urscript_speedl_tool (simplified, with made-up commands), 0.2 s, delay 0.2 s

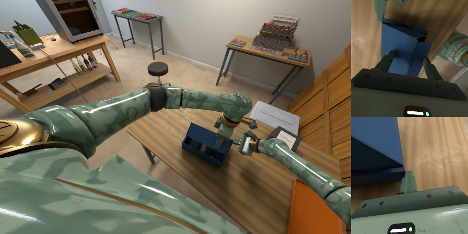R 318 615 318, -51 68 53, 47 -30 83, 0. L 205 494 263, -5 99 -9, -47 -10 -87, 76. Base. Camera 663, 0 78 63, 100 0 0

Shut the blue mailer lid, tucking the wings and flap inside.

right: speedl(in_tool([0.000, 0.000, 0.000, 0.00, 0.00, 0.00]), a=5)
right: rq_move(255)
left: speedl(in_tool([0.002, -0.001, 0.058, 0.60, 0.00, 0.01]), a=5)
left: rq_move(120)
set_base([0.000, 0.000, 0.00])
